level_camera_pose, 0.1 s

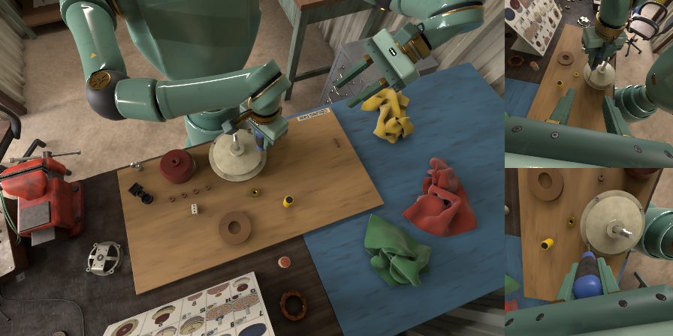R 26 576 315, 0 100 0, -70 0 71, 29. L 207 441 359, -67 70 -23, -33 0 95, 45. Base. Camera 801, 0 93 38, 100 0 0
R507644329500600500430500571029 L552610340433570477467500595045 B500500500

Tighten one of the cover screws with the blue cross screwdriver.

R506644328501600499404501528019
